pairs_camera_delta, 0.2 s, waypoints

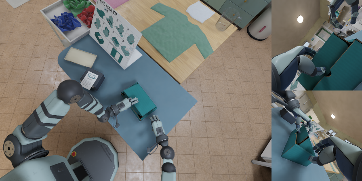R 95 179 841, -19 -24 95, -17 -95 -28, 21, tips 13 21 104, 17 55 105, 3 54 105, -10 55 102. L -13 76 880, 54 -13 83, -66 55 52, 38, tips 13 -15 104, 20 -66 106, 5 -65 105, -8 -34 52. Base. Camera 1814, 6 -33 -94

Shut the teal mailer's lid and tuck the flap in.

R: position x=-2 y=-4 z=-4 rotation rx=+0.3 ry=+1.1 rz=+3.2 grip=-8 thumb thumb_x=+0 thumb_y=+4 thumb_z=+0 index index_x=+0 index_y=-5 index_z=+0 middle middle_x=+0 middle_y=-5 middle_z=+0 ring ring_x=+0 ring_y=-6 ring_z=+0 | L: position x=-3 y=+4 z=+3 rotation rx=-3.9 ry=-6.4 rz=+2.0 grip=-16 thumb thumb_x=+0 thumb_y=-4 thumb_z=+0 index index_x=+0 index_y=+4 index_z=+0 middle middle_x=+0 middle_y=+2 middle_z=+0 ring ring_x=+0 ring_y=+0 ring_z=-1 | base forward=+0 left=+0 turn_left=+0.0
